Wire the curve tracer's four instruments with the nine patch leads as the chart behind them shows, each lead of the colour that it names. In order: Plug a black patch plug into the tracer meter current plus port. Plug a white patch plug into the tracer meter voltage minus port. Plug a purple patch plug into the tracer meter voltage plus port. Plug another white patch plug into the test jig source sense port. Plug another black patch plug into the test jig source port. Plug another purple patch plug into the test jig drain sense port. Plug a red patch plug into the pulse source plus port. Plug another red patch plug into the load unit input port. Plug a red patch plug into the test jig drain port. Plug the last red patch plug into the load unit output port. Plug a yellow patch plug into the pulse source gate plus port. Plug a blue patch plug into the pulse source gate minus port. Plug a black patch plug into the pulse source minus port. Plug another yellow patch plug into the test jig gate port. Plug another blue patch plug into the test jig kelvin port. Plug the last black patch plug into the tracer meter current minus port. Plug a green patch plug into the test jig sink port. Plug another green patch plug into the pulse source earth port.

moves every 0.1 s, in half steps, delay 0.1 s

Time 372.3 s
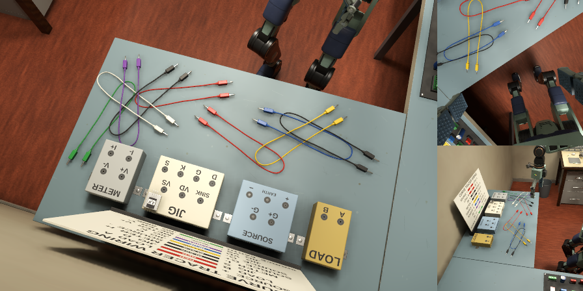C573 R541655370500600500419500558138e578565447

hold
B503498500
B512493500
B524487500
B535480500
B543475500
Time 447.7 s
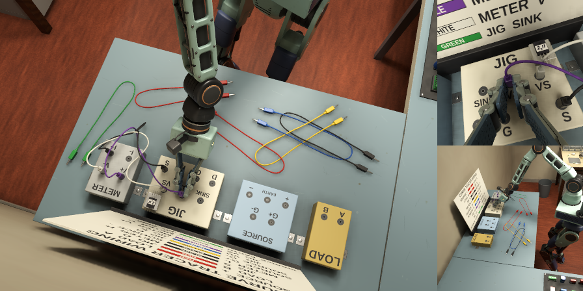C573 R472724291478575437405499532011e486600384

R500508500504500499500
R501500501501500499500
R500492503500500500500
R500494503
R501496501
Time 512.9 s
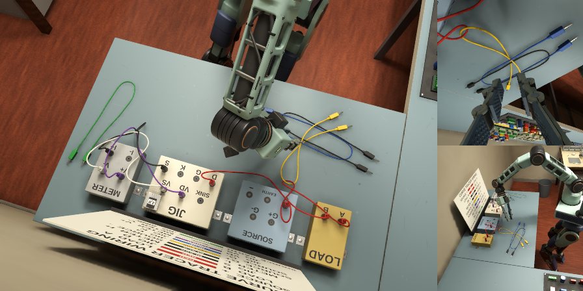C573 R537709320552583523443513581026e528598370

R473504530528518480500e460542477
R467504532525516480500e456538481
R460504539522514483500
R468504534516508488500
R485502516
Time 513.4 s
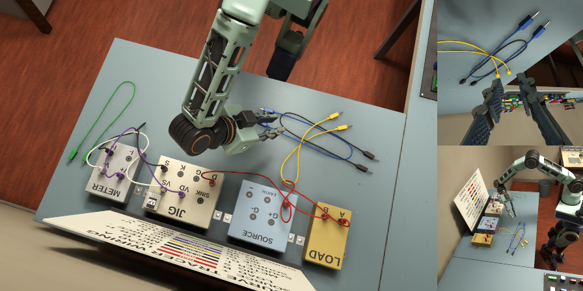C573 R528710329568566531457501590026e516608365

R497500503501500499500
hold
hold
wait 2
R501504499
hold
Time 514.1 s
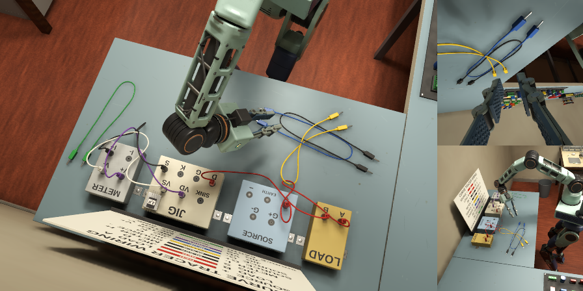C573 R528710330570564532458501591026e514609365

hold
hold
R524510508
R550520517
R572528521
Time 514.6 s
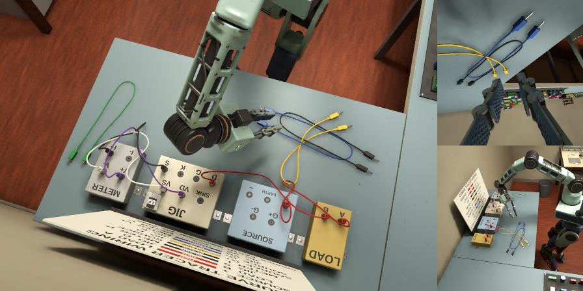C573 R529712331570564532458501591026e515609364

R579532523
R585534526
R585534526
R584534524
R582538526500502500500e543504497
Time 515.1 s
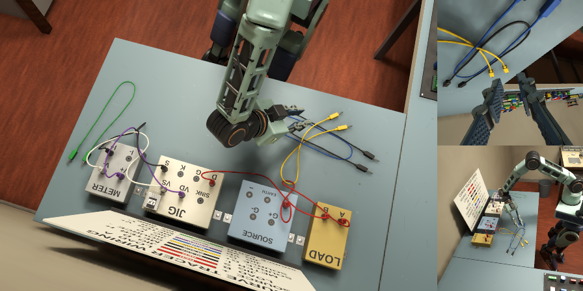C573 R551720337570564532458500591026e524607364

R581540524
R574540523
R560540519
R546542515
R526538509
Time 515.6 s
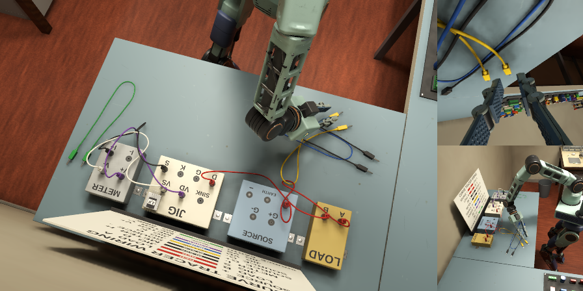C573 R572731344570564532458500591026e533610362

R510530502
R501518499
R500506500
hold
hold
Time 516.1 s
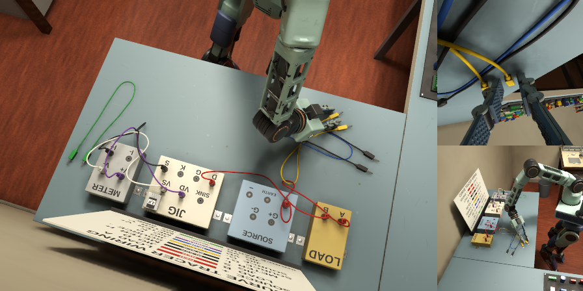C573 R575737345570564532458501591026e534615360

R500504500499500501490
R500504500499500501490
R500504500501500501490
R502504496500500500492
R501504499499500501493
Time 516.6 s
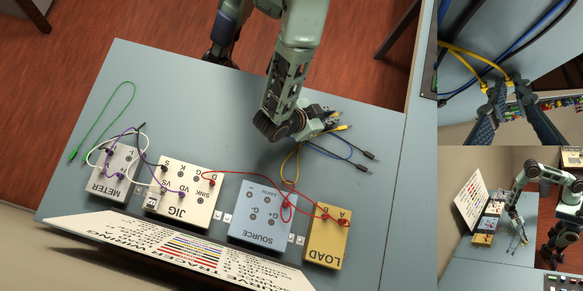C573 R575737345570564532458500591013e534615360

R500502500499500501494
R500502500500500500494
R500502500500500500494
R497488497
R495460491
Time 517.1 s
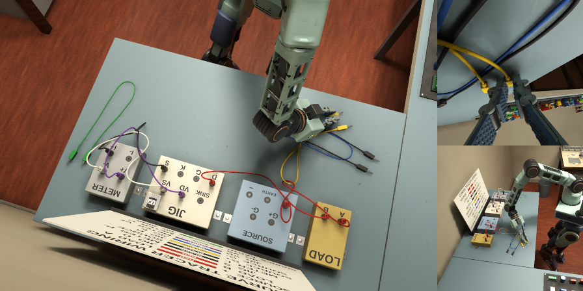C573 R575737345570564532458501591011e534615360

R489432485496498504500
R484414479490494509500
R484416476482488516500e527422554
R483428472476484519500e532430554
R482442468475484520500
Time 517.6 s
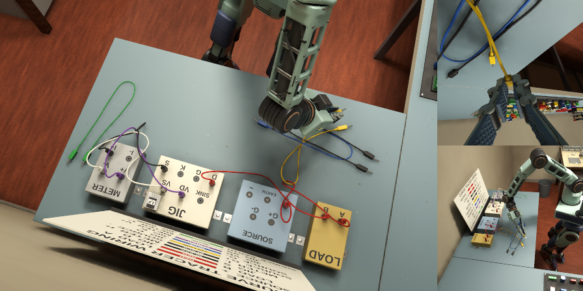C573 R572718340562573528453506588011e537599370

R476450465473484521500
R474454462473484521500
R471460456473484521500
R470468452473484521500
R467472449472484523500
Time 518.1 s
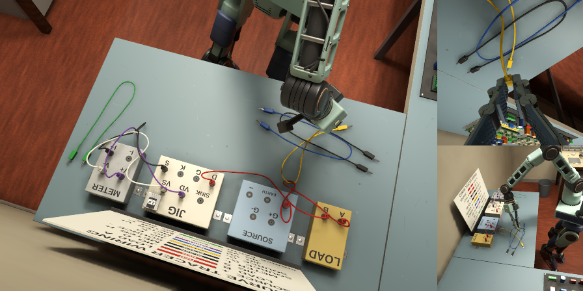C573 R565706329543589515438517577011e542586382

R466478447472486523500
R465484443472486523500
R464488441472484523500
R462494443472484523500
R463496444473484521500
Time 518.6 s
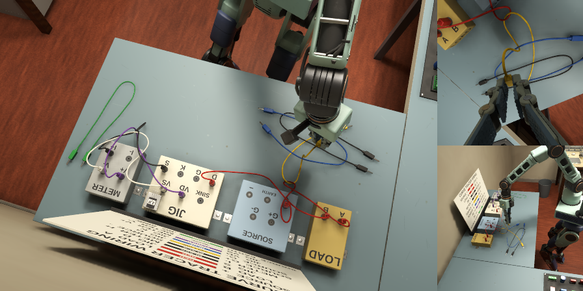C573 R555701314522597496424520562011e545582388

R464496441472484523500
R465498443472484523500
R465498443472484523500
R462498443472486520500
R462500443472484520500
